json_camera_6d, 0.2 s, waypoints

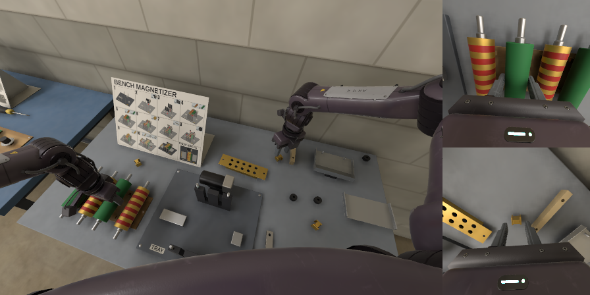R 255 17 761, 0 59 81, 93 -30 22, 37. L -390 187 650, 0 59 81, -95 -24 18, 47. Base. Camera 1510, 0 -59 -81
{"right": {"position": [0.255, 0.017, 0.761], "rotation": [-0.373, -0.751, 0.545, 0.928, -0.299, 0.222], "gripper": 0.037}, "left": {"position": [-0.390, 0.187, 0.650], "rotation": [-0.301, 0.772, -0.560, -0.953, -0.244, 0.178], "gripper": 0.047}, "base": [0.000, 0.000, 0.000]}

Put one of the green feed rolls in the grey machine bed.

{"right": {"position": [0.255, 0.017, 0.760], "rotation": [-0.372, -0.752, 0.544, 0.928, -0.299, 0.222], "gripper": 0.037}, "left": {"position": [-0.367, 0.170, 0.615], "rotation": [-0.302, 0.772, -0.559, -0.953, -0.244, 0.177], "gripper": 0.037}, "base": [0.000, 0.000, 0.000]}
